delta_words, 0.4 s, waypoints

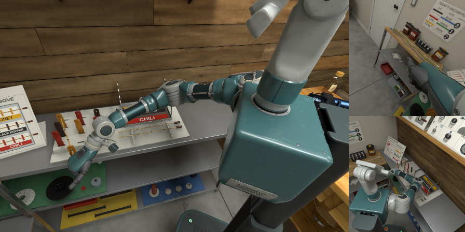R -300 676 358, -3 97 -22, -71 -18 -68, 0, tips 54 100 78, 23 47 56, 5 45 53, -12 42 47, -29 43 48. Base. Camera 760, 4 67 74, 100 -7 0

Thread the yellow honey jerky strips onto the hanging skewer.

R left 9 down 10 away 8 tipaway 0i500502499m500502499r500501499l500501500 B500500500
